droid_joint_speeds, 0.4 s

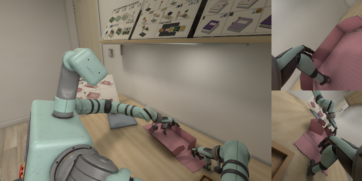R joints 66 56 -39 71 139 -85 -45, 612 -210 764, 1 21 -98, 7 97 21, 31, tips 13 9 91, 13 69 92, 5 36 62. L joints 78 39 -59 93 39 -66 79, 677 25 789, 36 -12 -93, -88 30 -38, 58, tips 14 8 102, 13 -89 103, 5 -36 63. Torso joints 112. Base. Camera 74 -505 1314, 51 79 -32, 84 -55 -2

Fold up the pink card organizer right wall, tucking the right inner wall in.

[0.02, -0.02, -0.01, 0.03, -0.03, 0.03, 0.05, 0.61, 0.000, 0.000, 0.000, 0.000, 0.000, 0.000, 0.000, 0.000, 0.000, 0.00, 0.00, 0.00, 0.00, 0.00, 0.00, 0.00, 0.30, 0.000, 0.000, 0.000, 0.000, 0.000, 0.000, 0.000, 0.000, 0.000, 0.000, 0.000, 0.000, 0.000]
